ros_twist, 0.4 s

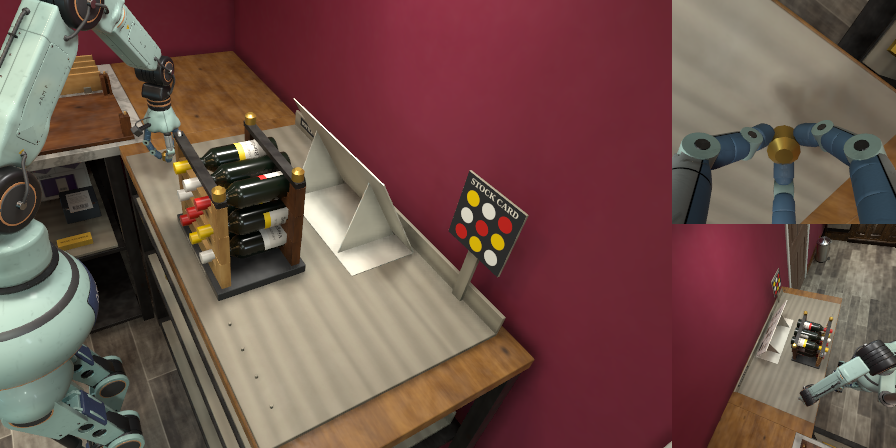R 366 354 78, -1 -1 -100, -4 100 -1, 20, tips 0 -18 146, 15 9 146, -16 9 145. Base. Camera 121 -854 868, 44 62 -65, 86 -50 11

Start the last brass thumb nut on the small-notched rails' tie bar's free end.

twist: {linear: {x: -0.011, y: -0.131, z: 0.197}, angular: {x: -0.03, y: 0.07, z: 0.70}}
gripper: {position: 0.004}
thumb: {thumb_x: 0.000, thumb_y: 0.016, thumb_z: -0.012}
index: {index_x: -0.019, index_y: -0.010, index_z: -0.017}
middle: {middle_x: 0.020, middle_y: -0.011, middle_z: -0.018}
cmd_vel: {linear: {x: 0.000, y: 0.000}, angular: {z: 0.000}}
